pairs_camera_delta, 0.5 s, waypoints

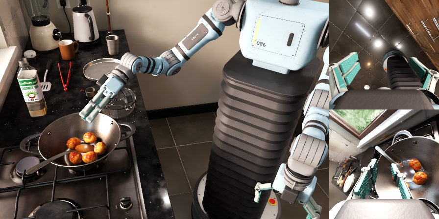R -248 17 927, -58 77 -27, -33 8 94, 36. L 311 272 765, -1 80 61, -84 -34 42, 120. Camera 793, 1 -80 -61

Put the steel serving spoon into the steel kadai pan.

R: position x=+7 y=-4 z=+3 rotation rx=+12.7 ry=-17.4 rz=+5.8 | L: position x=+0 y=+0 z=+0
